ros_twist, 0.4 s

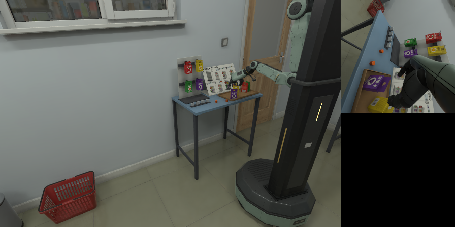R 510 117 149, 58 -21 -78, 35 94 1, 45, tips 20 12 149, 20 100 150, 7 52 89, -13 48 80. Base. Camera -875 985 622, 89 -16 -43, -21 -98 -8

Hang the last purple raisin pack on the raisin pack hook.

twist: {linear: {x: 0.001, y: -0.001, z: -0.044}, angular: {x: -0.01, y: 0.01, z: 0.00}}
gripper: {position: 0.045}
thumb: {thumb_x: 0.000, thumb_y: 0.000, thumb_z: 0.000}
index: {index_x: 0.000, index_y: 0.000, index_z: 0.000}
middle: {middle_x: 0.000, middle_y: 0.000, middle_z: 0.000}
ring: {ring_x: 0.000, ring_y: 0.000, ring_z: 0.000}
cmd_vel: {linear: {x: 0.000, y: 0.000}, angular: {z: 0.000}}
